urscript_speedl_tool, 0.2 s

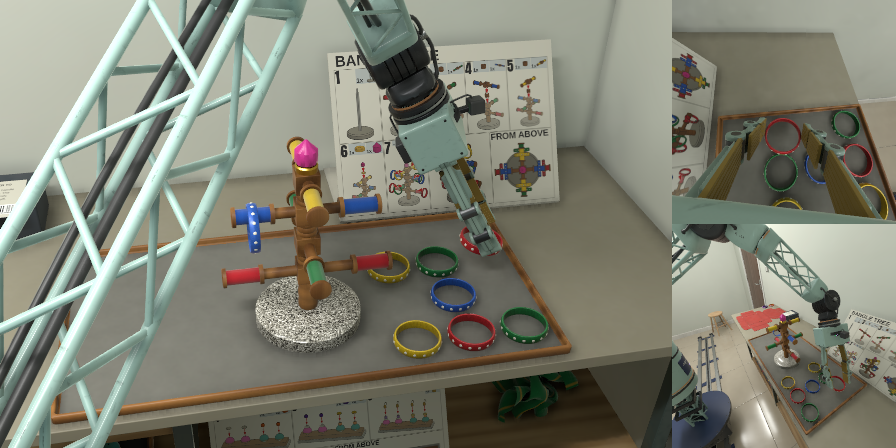R 249 760 1083, 48 88 -5, -5 -3 -100, 71. Camera 1642, 1 57 82, 100 -1 0

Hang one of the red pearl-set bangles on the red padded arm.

speedl(in_tool([-0.020, 0.050, -0.045, -0.04, -0.70, -0.15]), a=5)
rq_move(166)
